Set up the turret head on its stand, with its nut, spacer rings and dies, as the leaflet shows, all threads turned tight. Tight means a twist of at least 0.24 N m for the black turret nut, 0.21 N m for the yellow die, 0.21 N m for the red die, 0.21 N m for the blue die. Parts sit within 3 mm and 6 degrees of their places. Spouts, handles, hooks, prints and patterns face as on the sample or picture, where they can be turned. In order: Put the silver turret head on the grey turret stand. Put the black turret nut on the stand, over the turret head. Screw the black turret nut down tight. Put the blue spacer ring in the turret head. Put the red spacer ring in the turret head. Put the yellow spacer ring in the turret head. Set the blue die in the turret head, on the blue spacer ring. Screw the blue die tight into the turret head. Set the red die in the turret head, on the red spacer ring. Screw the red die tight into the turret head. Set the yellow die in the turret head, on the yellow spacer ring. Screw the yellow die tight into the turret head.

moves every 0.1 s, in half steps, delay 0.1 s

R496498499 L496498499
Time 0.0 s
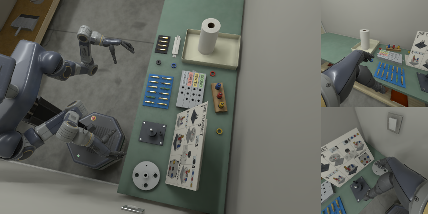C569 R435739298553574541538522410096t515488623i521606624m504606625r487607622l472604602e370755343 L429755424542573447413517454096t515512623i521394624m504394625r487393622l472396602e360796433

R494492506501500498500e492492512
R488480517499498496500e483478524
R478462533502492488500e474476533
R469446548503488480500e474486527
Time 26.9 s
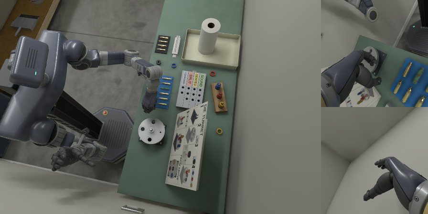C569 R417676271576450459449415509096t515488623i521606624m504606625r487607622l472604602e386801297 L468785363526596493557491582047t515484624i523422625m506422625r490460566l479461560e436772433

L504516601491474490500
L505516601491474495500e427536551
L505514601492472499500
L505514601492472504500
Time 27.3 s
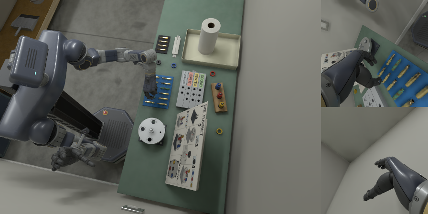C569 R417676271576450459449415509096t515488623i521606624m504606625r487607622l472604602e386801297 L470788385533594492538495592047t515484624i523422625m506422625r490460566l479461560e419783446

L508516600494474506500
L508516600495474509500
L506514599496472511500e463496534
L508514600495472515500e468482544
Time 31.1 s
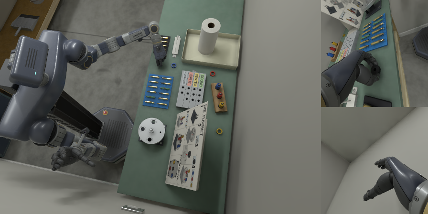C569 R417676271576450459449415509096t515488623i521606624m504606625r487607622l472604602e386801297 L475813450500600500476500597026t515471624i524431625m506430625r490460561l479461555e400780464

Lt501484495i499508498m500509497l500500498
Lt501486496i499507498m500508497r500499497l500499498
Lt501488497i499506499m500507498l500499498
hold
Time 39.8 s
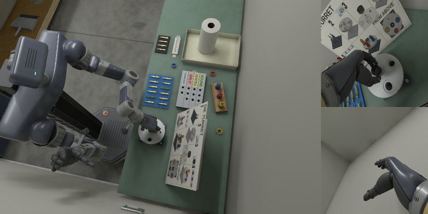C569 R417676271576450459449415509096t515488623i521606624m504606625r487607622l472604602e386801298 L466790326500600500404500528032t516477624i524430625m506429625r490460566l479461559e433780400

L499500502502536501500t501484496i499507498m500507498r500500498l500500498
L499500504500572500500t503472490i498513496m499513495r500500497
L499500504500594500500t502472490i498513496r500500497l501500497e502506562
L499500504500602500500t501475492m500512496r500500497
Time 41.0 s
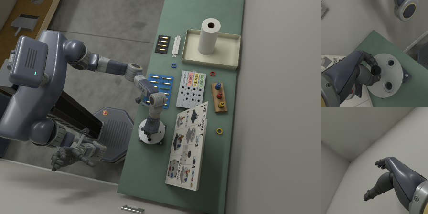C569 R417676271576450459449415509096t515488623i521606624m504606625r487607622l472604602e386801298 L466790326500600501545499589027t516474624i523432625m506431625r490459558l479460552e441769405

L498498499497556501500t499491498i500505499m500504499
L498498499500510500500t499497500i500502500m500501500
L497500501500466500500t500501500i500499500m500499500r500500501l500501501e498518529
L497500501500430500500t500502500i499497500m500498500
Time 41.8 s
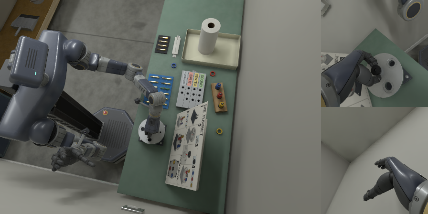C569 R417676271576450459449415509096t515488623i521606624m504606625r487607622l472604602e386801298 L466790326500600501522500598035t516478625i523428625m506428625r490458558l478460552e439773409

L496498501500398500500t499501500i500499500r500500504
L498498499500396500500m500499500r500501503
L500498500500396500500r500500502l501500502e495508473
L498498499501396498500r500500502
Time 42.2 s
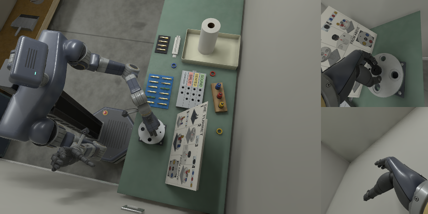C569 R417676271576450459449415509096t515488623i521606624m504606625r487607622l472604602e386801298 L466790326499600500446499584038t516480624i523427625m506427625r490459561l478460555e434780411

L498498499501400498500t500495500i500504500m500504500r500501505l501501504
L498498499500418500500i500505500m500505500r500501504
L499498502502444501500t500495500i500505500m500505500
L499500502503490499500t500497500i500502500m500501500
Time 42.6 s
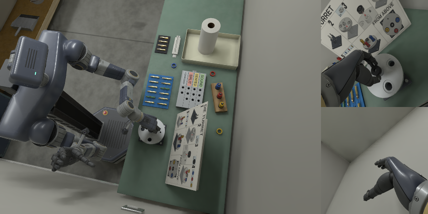C569 R417676271576450459449415509096t515488623i521606624m504606625r487607622l472604602e386801298 L466790326500600499404500528032t516476624i523430625m506429625r490460566l479461559e434780400

L499500502502536501500t501486496i499506498m500506498r500500498l500500498e505500529
L499500504502572501500t502476492i499510497m500510496r500500497
L499500504500594500500l501500497
L499500504497602501500t500479494i499510498m500510497r500500497
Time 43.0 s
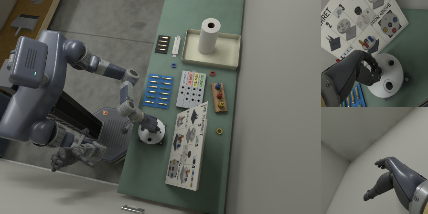C569 R417676271576450459449415509096t515488623i521606624m504606625r487607622l472604602e386801298 L466790326500600501411499545027t517474624i523432625m506431625r490460564l479461558e434780404

L499498502497604501500t499480494r500500497l501499497
L499500502500606500500t499482495i499510498
L499500502500606500500t499484495i499508498m500508497r500500497l500500498
L499500502499604502500t499486496i499506498m500507498l500500498
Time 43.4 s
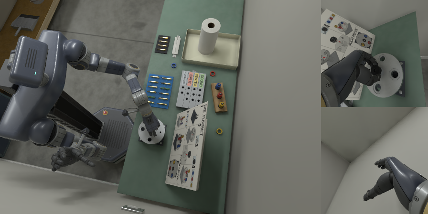C569 R417676271576450459449415509096t515488623i521606624m504606625r487607622l472604602e386801298 L466790326500600501469499595027t516473624i524433625m506431625r491460561l479460555e435778412

L499500502497604501500t499488497m500506498r500500497l500500498
L500500500497606501500i499505499l500499498
L500500500500602500500t499487497i499506499r499499498
L498498499500582500500t499485496i499507499m500507498l500499499e519440443
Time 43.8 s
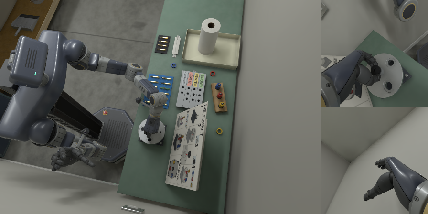C569 R417676271576450459449415509096t515488623i521606624m504606625r487607622l472604602e386801298 L466790326500600501546500589027t516474624i523432625m506431625r491460558l479460552e442768405

L498498499499558502500l500499499
L497498501499530502500t498486496r500499499
L497498501498510499500t498487497i500506498m500506498
Lt498490498i500504499m500505499r500498499
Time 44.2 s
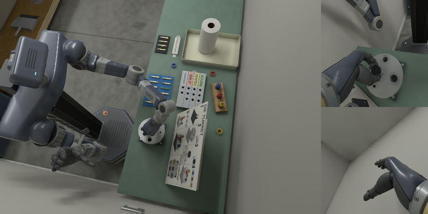C569 R417676271576450459449415509096t515488623i521606624m504606625r487607622l472604602e386801298 L466790326499600500580501560027t516474624i523432625m506431625r490459557l478459551e445759396

Lt498492498i500503499m500504499
L498498499502496501500t499494499i500502500m500503499
L498500499502476501500t500498500i500501500m500501500r500501500
L498500499501452498500t500501500i500499500m500499500
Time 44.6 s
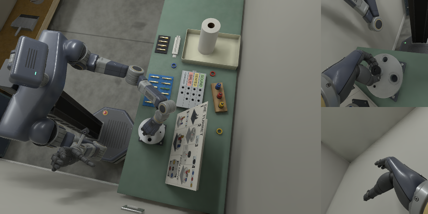C569 R417676271576450459449415509096t515488623i521606624m504606625r487607622l472604602e386801298 L466790326499600500580500560028t515474624i524432625m506431625r490457556l478459551e445759396

L497500501501424498500t500501500i500498500m500498500
L497500503500402500500t501502500i500497500m500496500e479558569
L497498503498394499500t501503500i500497500
L497498501498392499500i500497500r500500501l500500501
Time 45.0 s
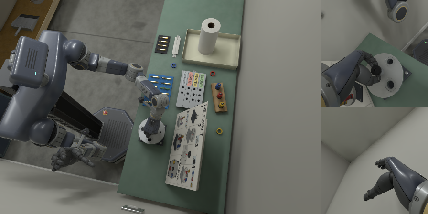C569 R417676271576450459449415509096t515488623i521606624m504606625r487607622l472604602e386801297 L466791326500600501537499593033t515477625i524430625m506429625r490458556l478459551e442769408

L496498501500392500500m500499500r500501502l500501501
L496498499500392500500r500501506l500502505
L498498499500390500500i499499500r500501504l500501503
L498498499500394500500t499495500i499505500m500504500r500501507l501501507
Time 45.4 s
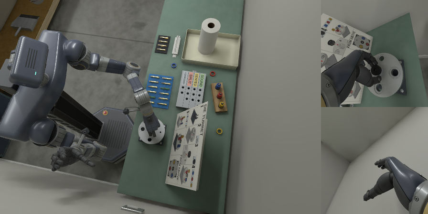C569 R417676271576450459449415509096t515488623i521606624m504606625r487607622l472604602e386801297 L466790326500600501457499590038t516479625i524427625m506427625r490459559l478460553e436778413

L498498499500414500500m500505500r500500505
L497500501501442498500t500495500i500505500m500505500
L499500502501490498500t501491498i500503499m500503499l500500501e503494497
L499500502502536501500t502481495i499508498m500507497r500500497l500500497
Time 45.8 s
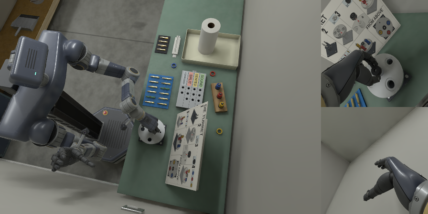C569 R417676271576450459449415509096t515488623i521606624m504606625r487607622l472604602e386801297 L466790326500600500412500547030t514476625i524431626m506431625r490460566l479461559e434780405

L499500504502574501500t502477493i499509497m500509496
L499500502500598500500t501481494i499508498m500508497r500500497l501500497
L499500502499608502500i499509498m499509498r500500497l501499498
L499500502499610502500t500482495l501499498
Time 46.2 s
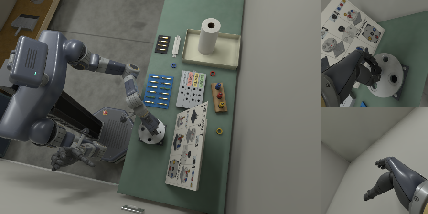C569 R417676271576450459449415509096t515488623i521606624m504606625r487607622l472604602e386801298 L466790326500600501444499583027t516474624i524432625m507431625r490460563l479461557e435779412

L499500502499610502500t500483496r500500497l500500498
L500500500500610500500t500484496m500508497r500500497l500500498
L500500500498610499500t500485496i499507498m500507497l500500498
L499500502499606502500t499487497i499506499m501505499r500499498l500499498
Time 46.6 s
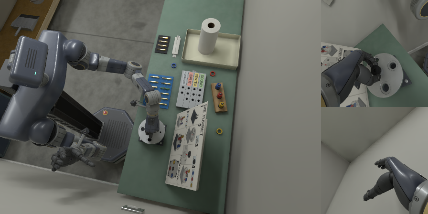C569 R417676271576450459449415509096t515488623i521606624m504606625r487607622l472604602e386801298 L466790326500600501524499597027t516474624i524432625m506432625r490460559l479460554e440771410

L497498501499588502500t498488497i499505499
L498498499499560502500t499492498i500504499m500504499
L497498501500510500500t500497499i500502499m499502499e504486493
L497500501501464498500t500501500i500499500m499500500r500501501l500501501e497520533
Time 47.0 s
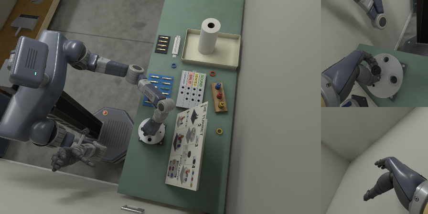C569 R417676271576450459449415509096t515488623i521606624m504606625r487607622l472604602e386801298 L466790326499600500577500564028t516474624i524432625m507431625r491459558l479459552e445760397

L497500501500426500500t500502500i500498500m500498500
L497500501500402500500t501503500i500496500m500497500
L497498501500392500500t501503500i500496500m500496500
L497498501500390500500t500503500m500498500r500500501e473544548
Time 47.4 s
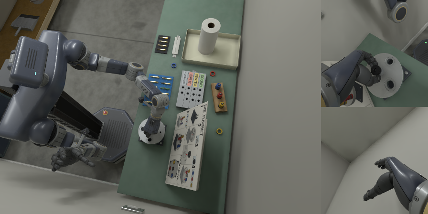C569 R417676271576450459449415509096t515488623i521606624m504606625r487607622l472604602e386801297 L466791326500600501538499593033t516477624i524430625m506430625r491460558l478460553e442769408

L496498501500392500500m500499500r500500503l501501502
L496498501500392500500m500499500r500500504l501502503
L498498499500392500500r500501503l500500505
L498498499500394500500t499495500i500503500m500504500r499500505l500500505
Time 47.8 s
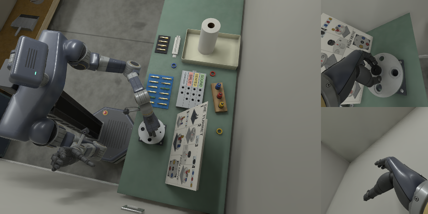C569 R417676271576450459449415509096t515488623i521606624m504606625r487607622l472604602e386801297 L466791326500600501457499590038t516480624i524427625m506427625r491460561l479461555e436777414

L498498499501412498500i500504500
L498498499501442498500t499495500i500504500m500505500
L497500501500490500500i500501500m500502500
L499500502502536501500t501486497i499505499m500506498r500499498l500499498e504496527
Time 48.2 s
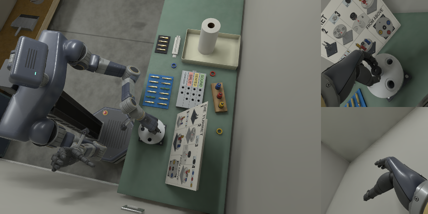C569 R417676271576450459449415509096t515488623i521606624m504606625r487607622l472604602e386801298 L466790326500600500412500547031t515476624i524431625m506431625r490460566l479461560e436778406

L499500504502576501500t503478493i499509497m500510496r500500497l501500497
L499500504500600500500i499508498r500500497l501500497
L499500502500608500500t501479494i499510498m500511496r500500497l501499497
L500500500499608502500t500481494r500500497l501500497
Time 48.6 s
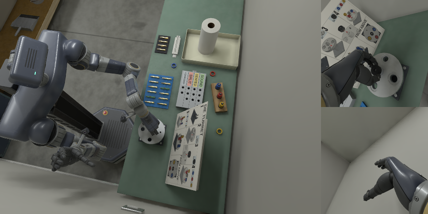C569 R417676271576450459449415509096t515488623i521606624m504606625r487607622l472604602e385801298 L466791326500600501444499583026t516473624i524432625m506432625r490460563l479461557e436777414

L498498499499610502500t499482495r500500497l500500498
L497500501497610501500t499483495i498508498m500509497r500499497l500500498
L497500501497610501500t498485496i499507498m500507498r500499497l500500498
L497498501500606500500t499487497i499506499m500506498l500499498
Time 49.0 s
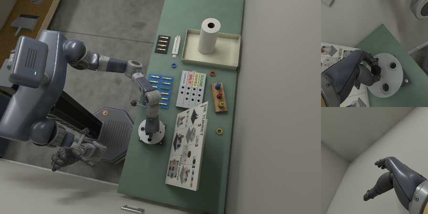C569 R417676271576450459449415509096t515488623i521606624m504606625r487607622l472604602e385801298 L466791326500600501524499597026t516473624i524432625m506432625r490460559l479461554e441770411

L498498499498586499500t499489497i499505499r500499498l500499498
L498498499498558499500t500492498i499504499m500505499
L497498501500510500500t500497500i500501500m500501500r500500501l500501500
L497500501501462498500t499500500i500499500m500499500l500501501e497522533
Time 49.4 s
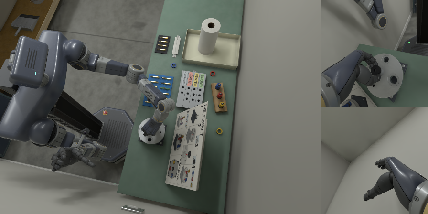C569 R417676271576450459449415509096t515488623i521606624m504606625r487607622l472604602e386801298 L466790326499600500577501563027t515474624i524432625m506432625r490459557l478460552e445759398

L497500501501426498500t500501500i500497500m500497500
L499500502500402500500t501502500i500496500m500496500
L499500502498392499500t501502500i500496500m500496500e474552565
L497498501500390500500t500503500i500498500r500500501l501500501
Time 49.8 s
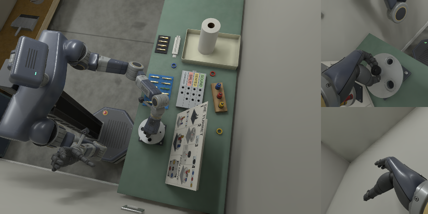C569 R417676271576450459449415509096t515488623i521606624m504606625r487607622l472604602e386801297 L466791326500600501538499592033t515477624i524430625m506429625r490459558l478461553e442768409

L496498501500390500500i500499500r500501504l501501502
L496498501500392500500i500499500l501500505
L498498499500392500500r500500504l500500504
L498500499500394500500t500495500i500504500m501504500r500500505l500500504
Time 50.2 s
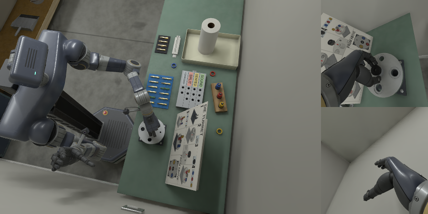C569 R417676271576450459449415509096t515488623i521606624m504606625r487607622l472604602e385801298 L466791326500600501457499590038t515479624i524427625m506427625r490460561l479461555e437776415

L498498499501414498500m501505500
L498498499501442498500t500495500i500505500m500505500
L499500502500490500500t501496499i499501500m500501500e506494496
L499500504502536501500t502486497i499505499m500505498r500499498l500499499
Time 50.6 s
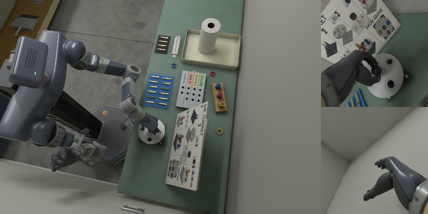C569 R417676271576450459449415509096t515488623i521606624m504606625r487607622l472604602e385801298 L466790326500600500412500547031t515476625i524431625m507430625r490460566l479461559e436777407

L499500504502574501500t502478493i499509497m500509496r500500497l501500497
L499500502500598500500m500510496l501500497
L499500502500608500500t500480494i499510498r500500497l501499497
L499500502500610500500t499481495r500500497l501500498
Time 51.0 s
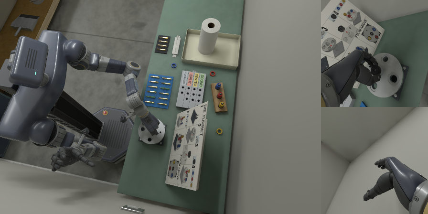C569 R417676271576450459449415509096t515488623i521606624m504606625r487607622l472604602e386801297 L466791326500600501444499583027t516473624i524432625m507431625r491460564l479461557e437776414

L500500500499610502500m499510497r500500497l500500498
L500500500499610502500t499482495i499509498m499509497r500500497l500500498
L499500502497610501500t499484496i499507498m499508498l500500498
L500500500497606501500t499486497i499505499m500506499r499499497l500499498
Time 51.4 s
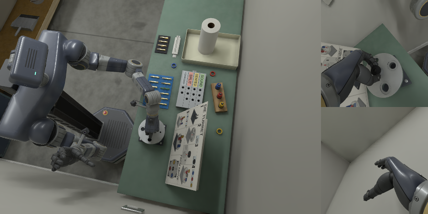C569 R417676271576450459449415509096t515488623i521606624m504606625r487607622l472604602e386801297 L466791326500600501524499597027t516474624i524433625m506432625r491460560l479460554e442769412

L500498500499586502500t498488497
L498498499500562500500t498490498i499505499m500505499l500499499e512452445
L496498499500534500500t498492498i500504499m500504498r500499499l500499499
L498498499500512500500t498493498i500503499
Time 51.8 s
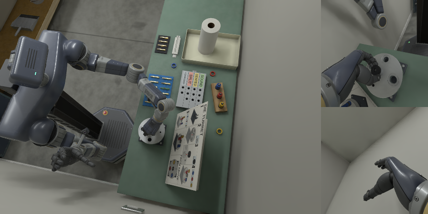C569 R417676271576450459449415509096t515488623i521606624m504606625r487607622l472604602e386801297 L466791326500600500578500563028t516474624i524432625m506431625r490459557l479459552e446758399

Lt497494498m500503499r500498499
Lt497493498m500504499
L496498499500498500500t498493498r500499500
L498500499500480500500t500498500i500501500m500501500r500501500
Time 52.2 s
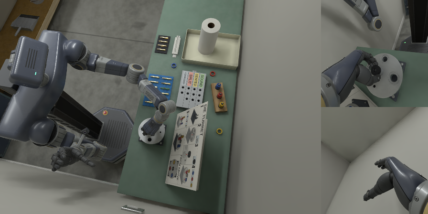C569 R417676271576450459449415509096t515488623i521606624m504606625r487607622l472604602e386801297 L466791326500600500581500559029t515474624i524432625m506431625r490458556l478459551e446757397

L498500499500458500500t501500500i500499500m500499500
L497500501500434500500t501502500i500497500m500498500r500501500
L497500503500416500500t501503500i500496500m500496500e484546564
L497498503500408500500t500503500i500496500
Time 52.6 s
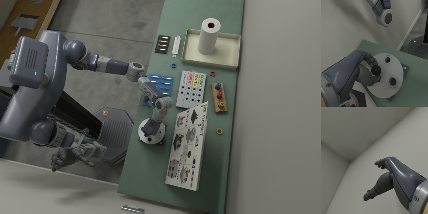C569 R417676271576450459449415509096t515488623i521606624m504606625r487607622l472604602e386801297 L466791326500600500559500580031t515476624i524430625m507430625r490459557l478459551e444763405

L496498501500406500500t500503500i500498500r500500501l500500501
L496498501500406500500r500500503l500500503
L496498499500408500500r500501503l500501503
L498498499500408500500r500501507l501502505
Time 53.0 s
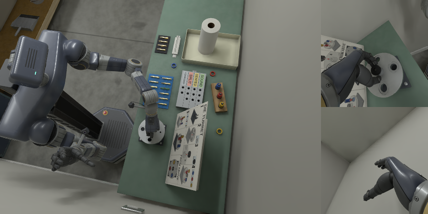C569 R417676271576450459449415509096t515488623i521606624m504606625r487607622l472604602e386801298 L466791326500600501492499600038t515479624i524427625m507426625r490459558l478459552e439772416

L498498499498406499500r500501505
L497500501500406500500i499499500r500500504l500500503e499506472
L497500501500406500500r500500502l500500502
L500498500500406500500l500500502
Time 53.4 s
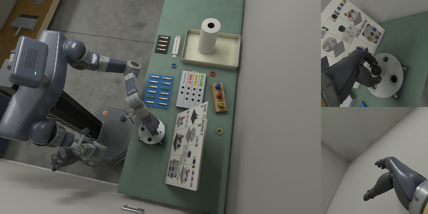C569 R417676271576450459449415509096t515488623i521606624m504606625r487607622l472604602e386801298 L466791326499600500429499571038t516480624i524427625m507426625r490460564l479461557e437776413

L500500500502408501500t499496500i500504500m500505500r500500501
L498498499503424499500e502484437
L497498501503450499500t500496500i500504500m500505500
L499500504502492501500t500499500i501500500m500501500
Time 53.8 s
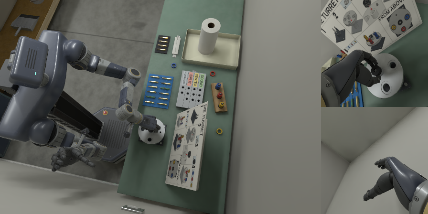C569 R417676271576450459449415509096t515488623i521606624m504606625r487607622l472604602e386801298 L466791326500600500401500512033t515477624i524429625m507430625r490460566l479461559e438774400

L499500502500532500500t501488497i500505499m500506498r500500499l500500499
L499500504500564500500t502481495i499508498m499509496r500500497l501500497
L499500504500584500500t501487497i499505499m500506498e502508568
L497500501500592500500t500486497i499505499m500507498r500500497l501499497
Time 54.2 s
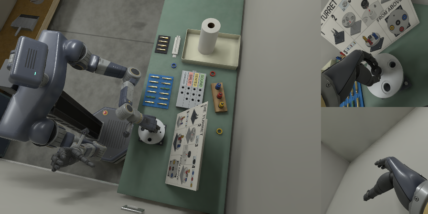C569 R417676271576450459449415509096t515488623i521606624m504606625r487607622l472604602e386801298 L466791326500600500404500530027t516474624i524432625m506432625r490460565l479461558e438775404

L497498501500594500500t499485496i499506499r500500497l500500498
L497500501499596502500t499483495i499507498m500509497r500500497l500500498
L499500502499594502500t499485496m500508497r500500497l500500498
L499500502500594500500r500500497l500499498
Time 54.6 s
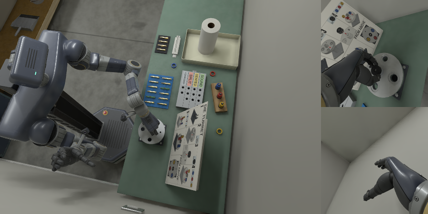C569 R417676271576450459449415509096t515488623i521606624m504606625r487607622l472604602e386801297 L466791326500600501447499585027t516474624i524432625m506432625r490460561l479460555e438775416

L497500501498594499500t500484496m500509497l500499498
L497500501497594501500
L497500501500594500500r499499498l500499498
L498500499500594500500t499485496i499506499m500508497e526446443
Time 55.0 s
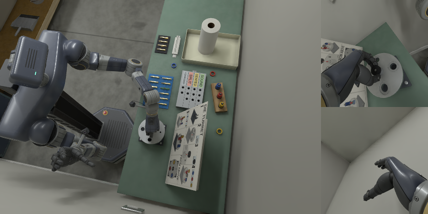C569 R417676271576450459449415509096t515488623i521606624m504606625r487607622l472604602e386801297 L466791326500600500516500599027t516474624i524432625m506432625r491460558l479459552e441770414

L498500499500592500500
L497498501498574499500t499486496m500507498r500498499
L497498501498550499500t499490497i499504499m500505498r500499500
L497498501500508500500t500496499i500501499m500502499
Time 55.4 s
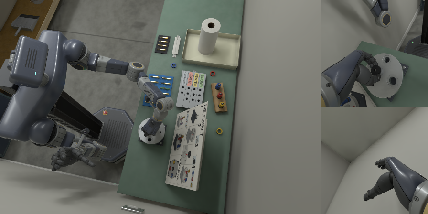C569 R417676271576450459449415509096t515488623i521606624m504606625r487607622l472604602e385801298 L466791326499600500573500569027t515474624i524432625m506432625r490459556l478458551e446759401

L497500501501468498500t500501500i500499500m500499500r500501500
L497500501501436498500t500501500i500497500m500498500r500501500e491536556
L497500501500416500500t501502500i500496500m500497500
L497500503500408500500t501502500m500496500
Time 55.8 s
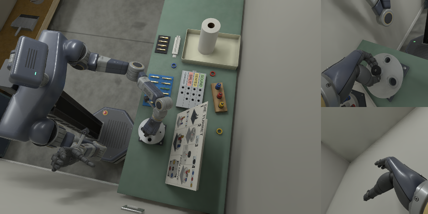C569 R417676271576450459449415509096t515488623i521606624m504606625r487607622l472604602e385801298 L466791326500600500560500580031t515476624i524430625m506431625r490459556l478458551e445762405

L497498501500406500500i500499500
L497498501500406500500t500502500i500499500r500501502l500501503
L497498501500406500500t500502500m500499500r500501506e485522525
L498498499500406500500r500500505l501502504
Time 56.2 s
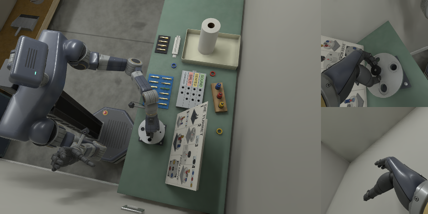C569 R417676271576450459449415509096t515488623i521606624m504606625r487607622l472604602e385801298 L466791326500600501493499600036t515478624i524428625m506427625r490460557l478459552e440771416

L498498499500406500500i500499500r500500503l501501504
L498500499500406500500i500499500r500499504l500500503
L500500500500406500500i500499500l500500503
L499500502501406498500i500500501r500500502e506492439
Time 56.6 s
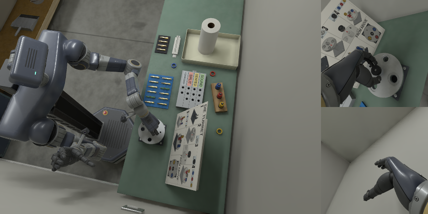C569 R417676271576450459449415509096t515488623i521606624m504606625r487607622l472604602e386801298 L466791326499600500429499571038t515480624i524427625m506426625r490460563l479460557e438774414

L497500501501408498500t500497500i500502500m500504500r500500502l501501502
L497498501500426500500t500496500i500504500
L497498501502450501500i500504500m500504500l500500501
L499500502502490501500t500497500i500503500m500503500
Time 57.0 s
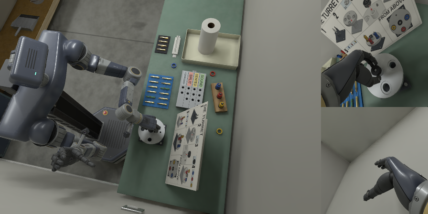C569 R417676271576450459449415509096t515488623i521606624m504606625r487607622l472604602e386801297 L466791326500600499401500513034t515477624i524428625m506429625r490460566l479461559e439773401

L499500502502532501500t500501500i500499500m500500501
L499500504502564501500t501485497i499506499m500507498r500500498l500500499e504504556
L499500504500584500500t502471490i498513496m499514494r500500497l501500497
L497500501500594500500t502468488i498515496m499515493
